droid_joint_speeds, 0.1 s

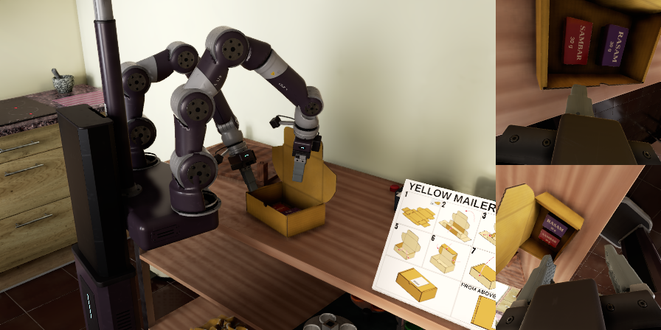R joints 13 3 20 111 24 48 15, 391 -198 253, 8 29 -95, -69 -67 -26, 76. L joints -8 2 59 96 66 25 -54, 390 54 108, 14 -41 -90, -5 -91 41, 0. Torso joints 765. Base. Camera -522 -1378 845, 49 79 -36, 84 -54 -3

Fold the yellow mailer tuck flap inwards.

[-0.05, 0.12, -0.12, -0.22, 0.26, 0.12, 0.57, 0.19, 0.00, -0.01, 0.01, 0.00, 0.00, 0.00, 0.00, 1.00, 0.000, 0.000, 0.000, 0.00]
